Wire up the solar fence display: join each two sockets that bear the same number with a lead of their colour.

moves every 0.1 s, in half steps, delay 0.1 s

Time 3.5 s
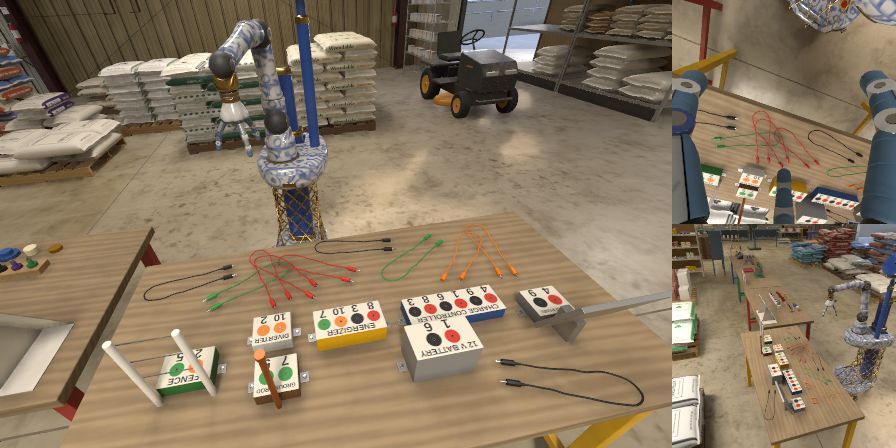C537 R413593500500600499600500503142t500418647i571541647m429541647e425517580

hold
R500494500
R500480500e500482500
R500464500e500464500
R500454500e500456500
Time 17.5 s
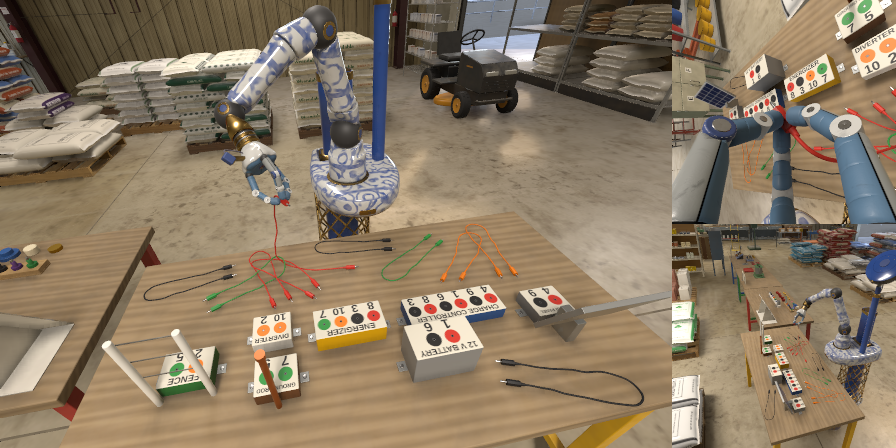C537 R461586404548563439461578549008t500490644i512504645m487504645e489509484

R496388499497514496500
R500398500497512496500
R500412500498508498500t500500501
R502422500
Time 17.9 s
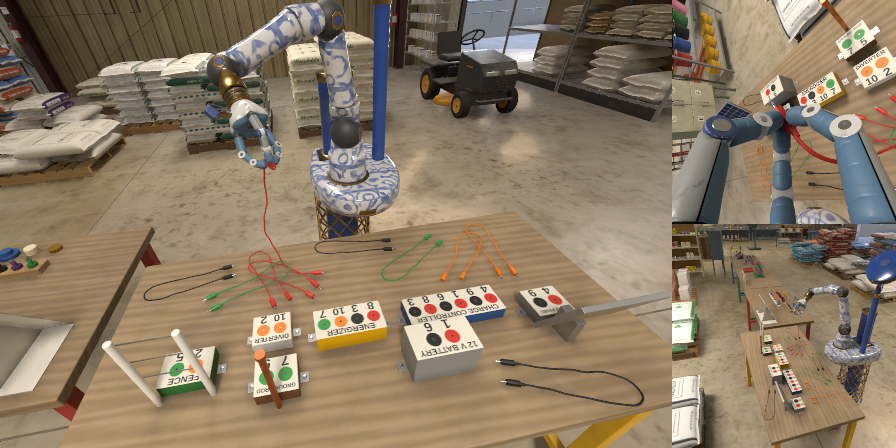C537 R459562403542561433468580552008t500490644i512504645m487505645e494506496

R500432498m512498494
R500436498
R500436500t500500499
R500434500
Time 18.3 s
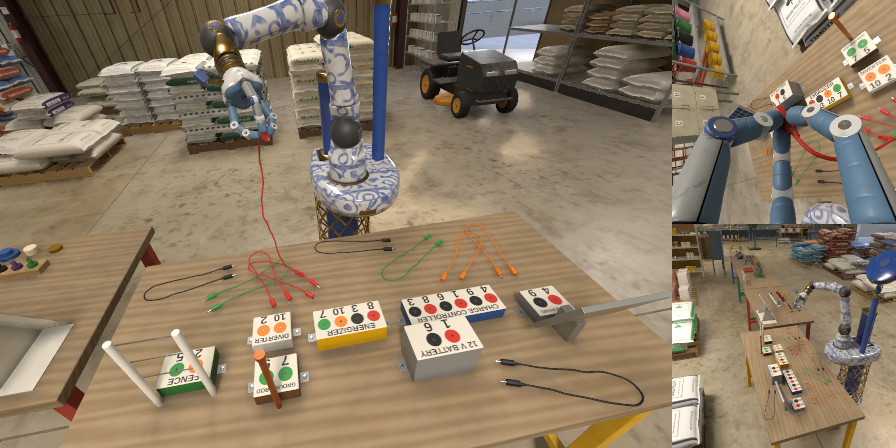C537 R459546403541560432469580552008t500490645i512504645m487504645e495505499

R500434500
R500436500
R500450500
R500466500
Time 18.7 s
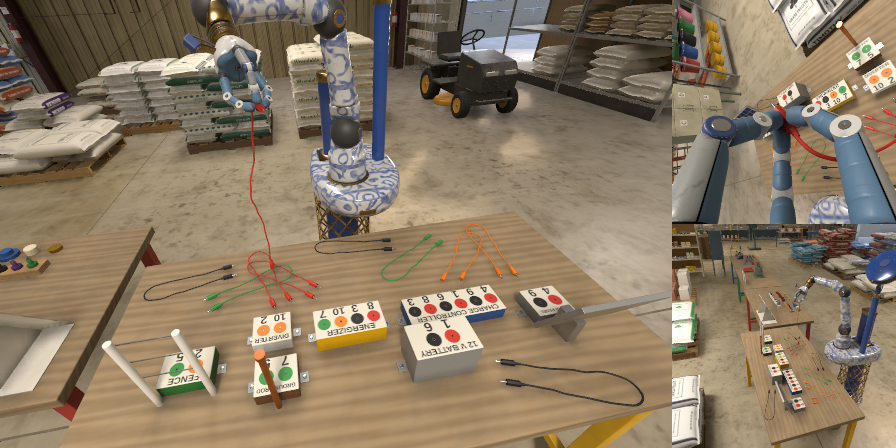C537 R459532403541560432469580552008t500490644i512504645m488504645e495505498

R500484500
R500494500
hold
R500500500500502500500t500500501
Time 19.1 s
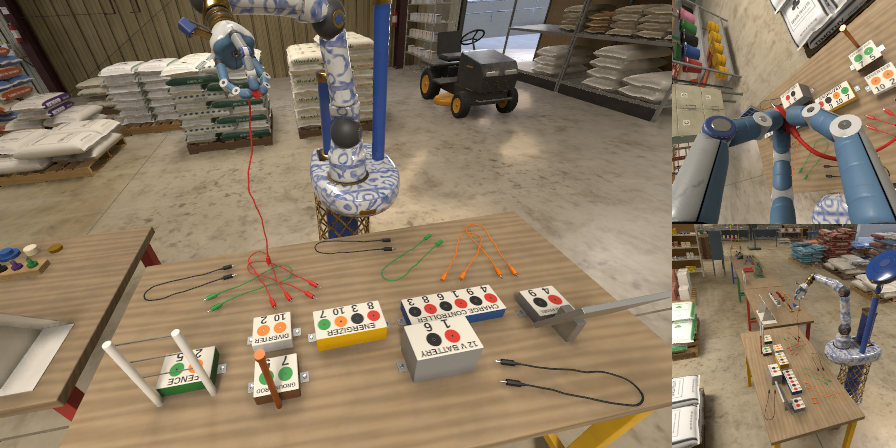C537 R459527403541560432469580551008t500490644i512504645m488504645e494505497

hold
R500500500
hold
hold
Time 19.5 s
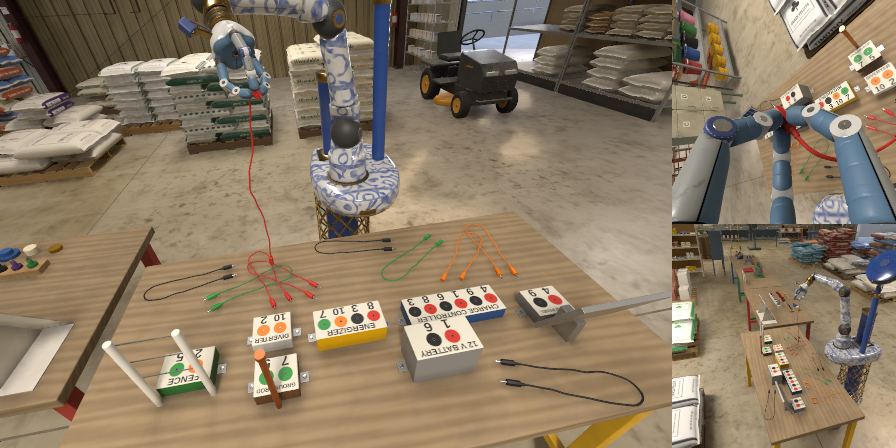C537 R459527403541560431469580552008t500490645i512504645m488504645e495505498

hold
hold
hold
hold
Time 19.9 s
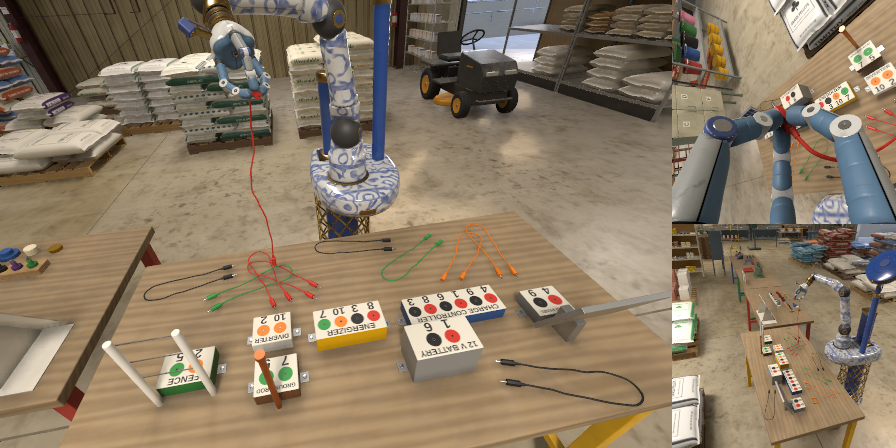C537 R459527403541560431469580552008t500490645i512504645m488504645e495505498

Ri488499495
hold
hold
Ri488498494
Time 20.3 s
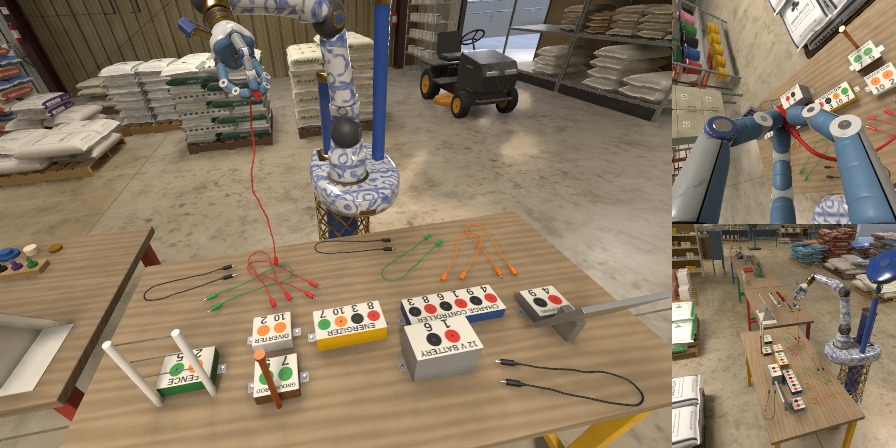C537 R459527403541560431469580552008t500490645i512505645m488504645e495505498

hold
hold
hold
hold
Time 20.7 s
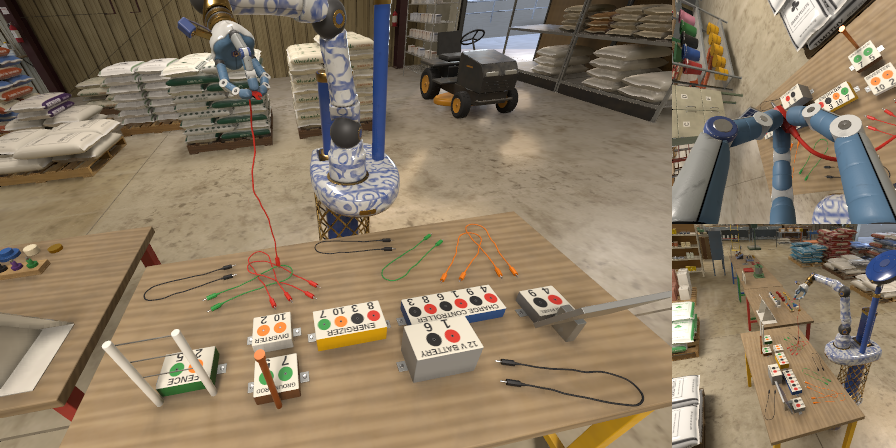C537 R459527403541560431469580552008t500490645i512505645m488504645e495505498

hold
hold
hold
hold
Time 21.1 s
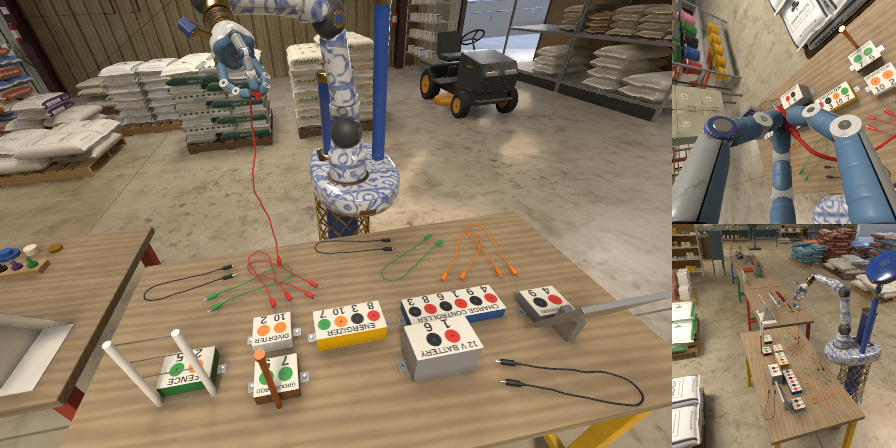C537 R459527403541560431469580552008t500490645i512505645m488504645e495505498

Rt500500499
hold
hold
hold
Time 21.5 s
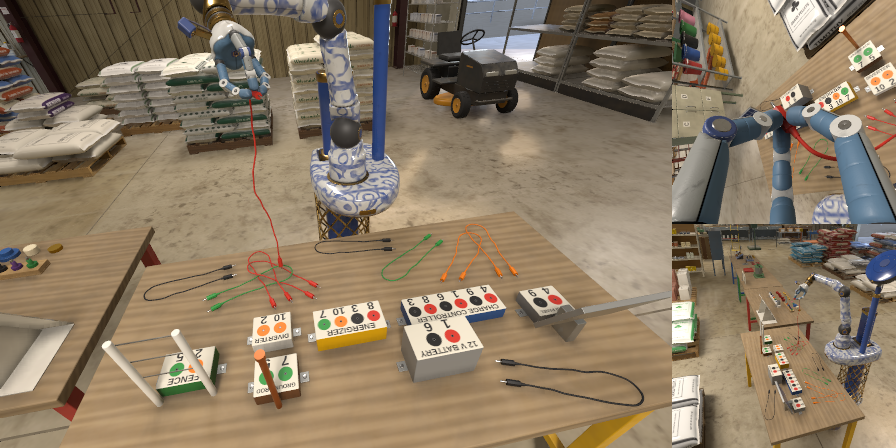C537 R459527403541560431469580552008t500490644i512504645m488504645e495505498

hold
hold
hold
Rt500500501
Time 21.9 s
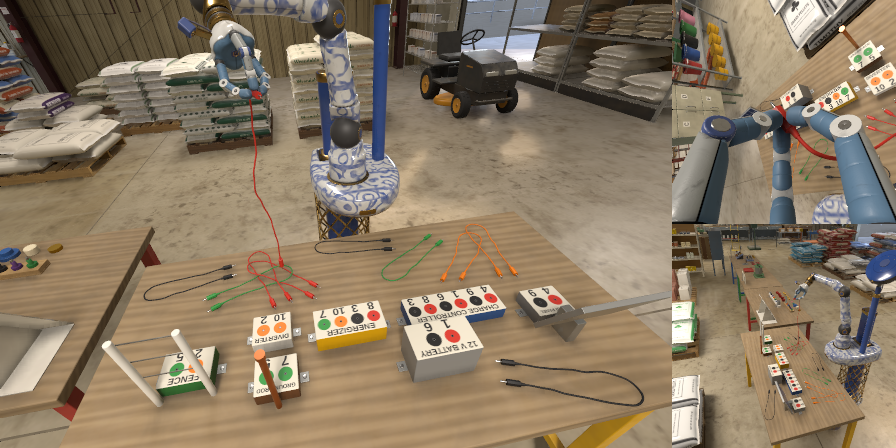C537 R459527403541560431469580552008t500490644i512504645m488504645e495505498

hold
hold
hold
hold
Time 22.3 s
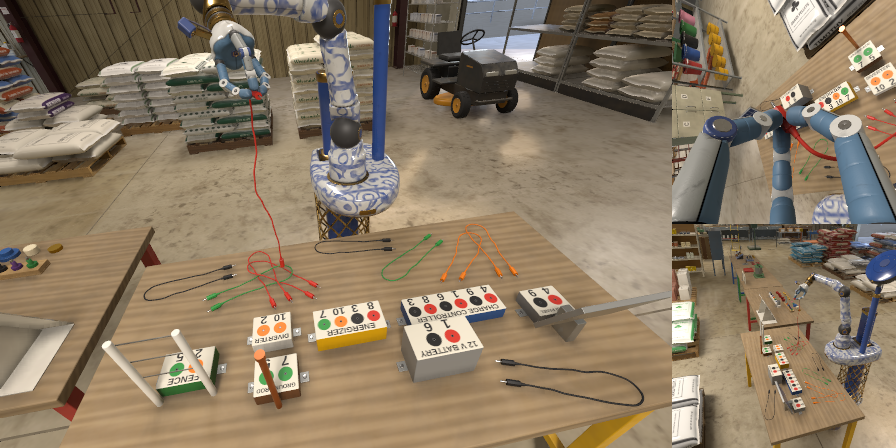C537 R459527403541560431469580552008t500490645i512504645m488504645e495505498

hold
hold
hold
hold
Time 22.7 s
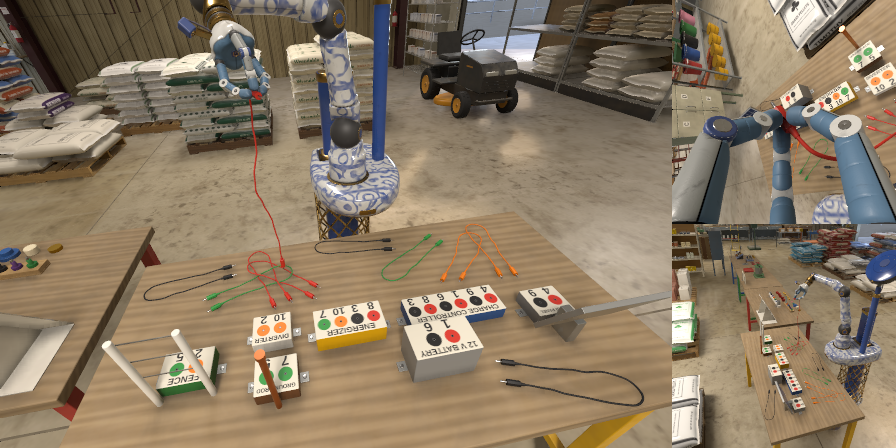C537 R459527403541560431469580552008t500490645i512504645m488504645e495505498

hold
hold
hold
R506500501500498500500
R514500502t500500499
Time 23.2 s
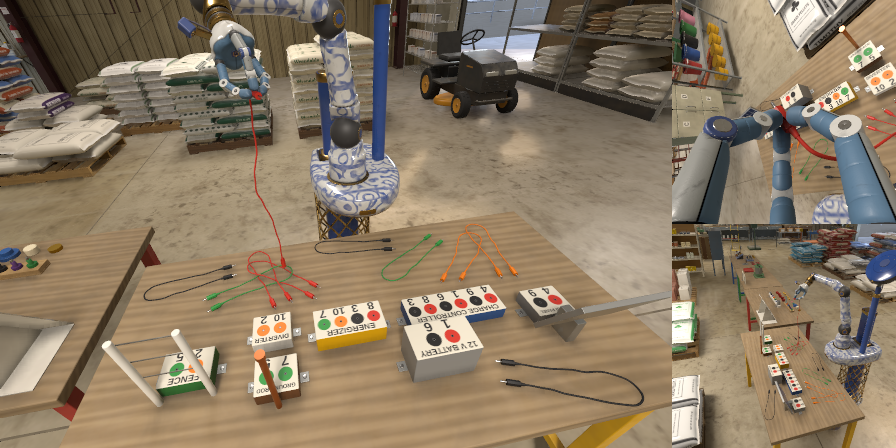C537 R459527403541560431469580552008t500490645i512504645m488504645e495505498

R527502506500496500500
R538502508500494500500m512499495
R544504509500494500500
R546504508500494502500t500503499i491497496m509498496
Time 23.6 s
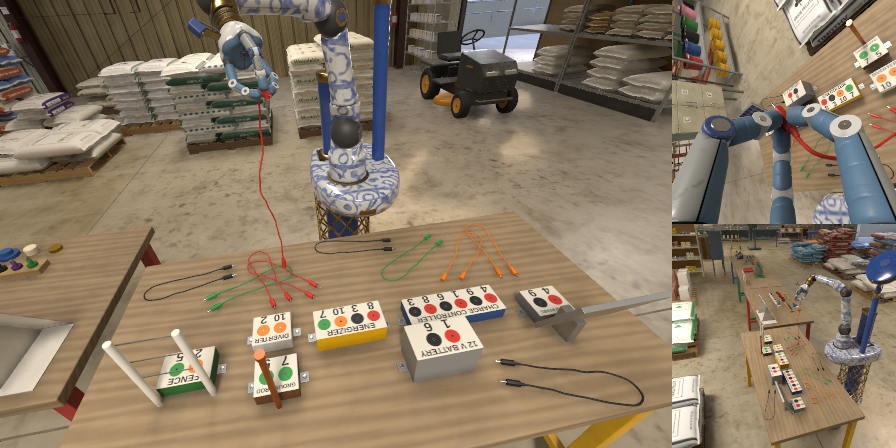C537 R464528404543560432468580550008t500490644i512504645m488504645e496505501

R550504510500494502500
R550504510502492500500
R548504508502492500500t500501499
R548506508500494500500i490498495
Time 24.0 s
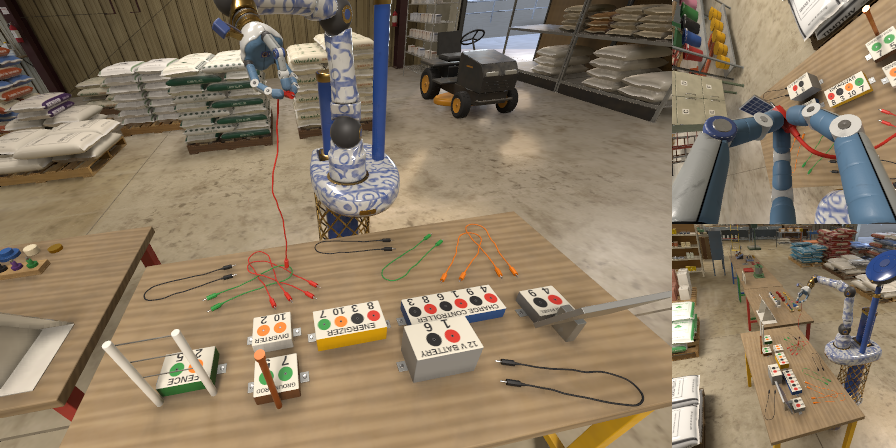C537 R475529406546560435465580549008t500491644i512504645m488504645e499504508

R550504510500494500500
R550504510500492500500
R548504508500492500500t500501500
R548506508500492500500
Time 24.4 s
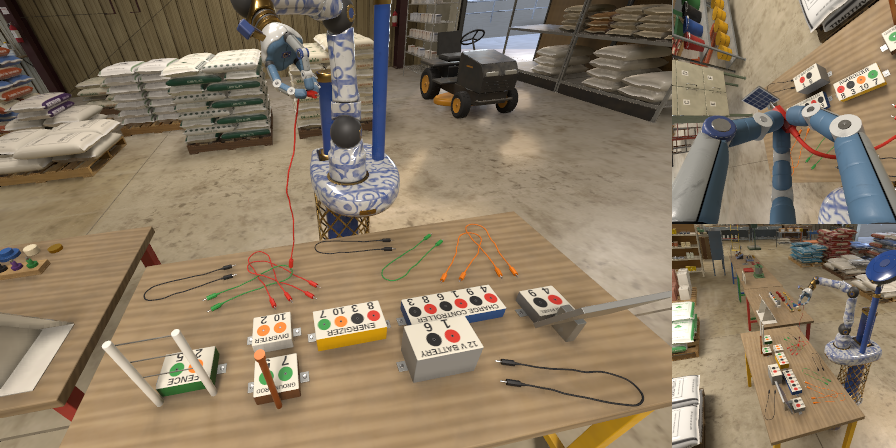C537 R486530408549560437463580547008t500491643i512504645m487504645e501504514

R552512507500492500500
R555522503500490500500m510498496
R560536496502486500500
R561550492502484500500
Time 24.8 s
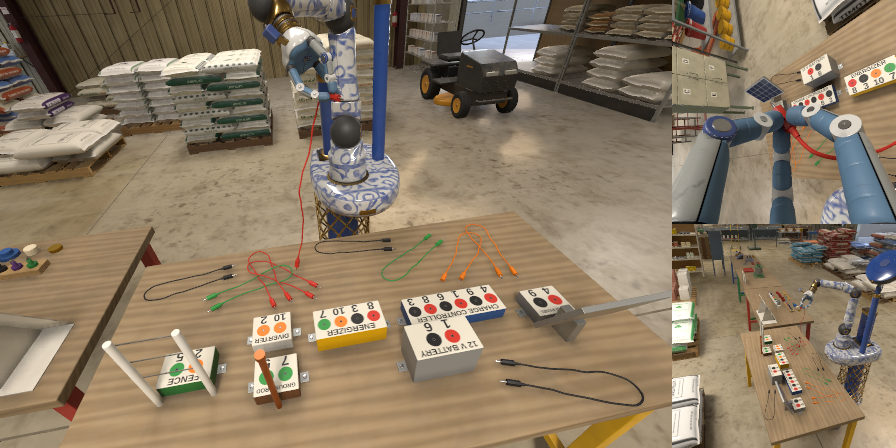C537 R497533410553560440460580545008t500491644i512504645m487504645e502505518

R567560487502480500500
R569566486500480500500i490499495
R568570484500480500500
R566570485500480502500
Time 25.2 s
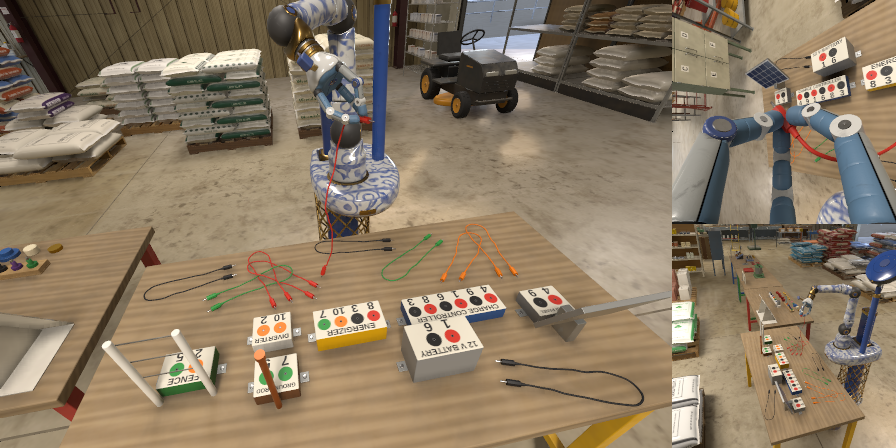C537 R512546407560561448454579540008t500491644i512504645m487504645e502504516

R565576479500480512500
R562584473500482524500
R555592468501484542500
R551600463502484559500
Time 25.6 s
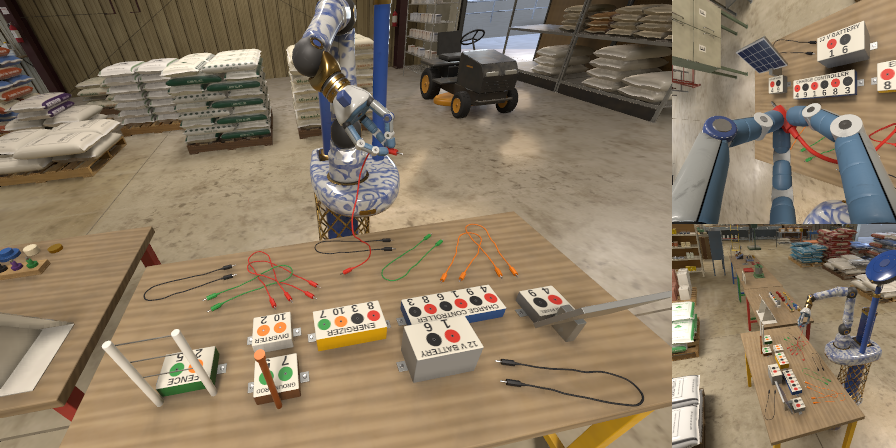C537 R526563403561567458442574532008t500491644i512504645m487504645e502504508

R548606457504482568500
R547606455506480572500
R549606453508480574500
R549608451510478573500m511499495
